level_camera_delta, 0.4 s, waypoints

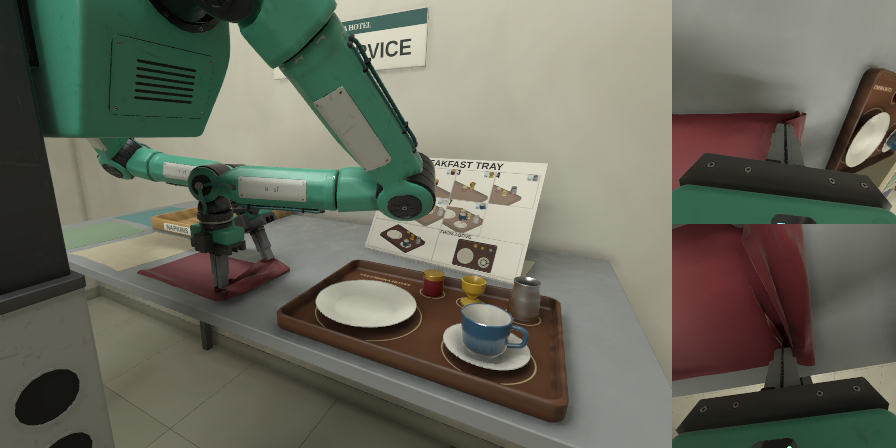R -241 303 682, 0 100 0, 86 0 -52, 2. L -170 296 823, 39 89 -23, 77 -45 -45, 2. Base. Camera 335, 0 25 97, 100 0 0

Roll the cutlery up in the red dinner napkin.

R500500500500500500498 L492514506497500494498 B500501500
